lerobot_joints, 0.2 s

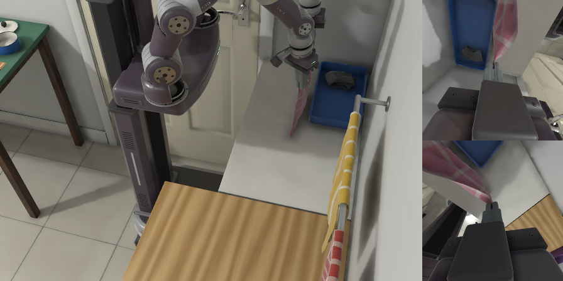R joints -27 19 25 94 -6 35 -23, 442 -8 1049, 13 0 -99, 81 -58 10, 2. L joints 3 17 19 109 1 28 -94, 440 208 1046, 13 0 -99, -99 0 -13, 2. Torso joints 786. Base. Camera 504 -1157 2070, -20 63 -75, 96 26 -4
{"right_j1.pos": -27.0, "right_j2.pos": 19.4, "right_j3.pos": 24.8, "right_j4.pos": 93.8, "right_j5.pos": -5.6, "right_j6.pos": 35.5, "right_j7.pos": -23.0, "right_grip.pos": 2, "left_j1.pos": 3.0, "left_j2.pos": 16.9, "left_j3.pos": 18.8, "left_j4.pos": 109.1, "left_j5.pos": 0.6, "left_j6.pos": 27.8, "left_j7.pos": -93.8, "left_grip.pos": 2, "t1.pos": 786.4, "forward.pos": 0.0, "left.pos": 0.0, "turn_left.pos": 0.0}

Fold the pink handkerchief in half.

{"right_j1.pos": -27.2, "right_j2.pos": 18.6, "right_j3.pos": 26.5, "right_j4.pos": 96.5, "right_j5.pos": -4.5, "right_j6.pos": 33.6, "right_j7.pos": -23.4, "right_grip.pos": 6, "left_j1.pos": 3.2, "left_j2.pos": 17.4, "left_j3.pos": 20.7, "left_j4.pos": 111.1, "left_j5.pos": 0.4, "left_j6.pos": 25.9, "left_j7.pos": -93.8, "left_grip.pos": 0, "t1.pos": 786.5, "forward.pos": 0.1, "left.pos": 0.0, "turn_left.pos": 0.0}
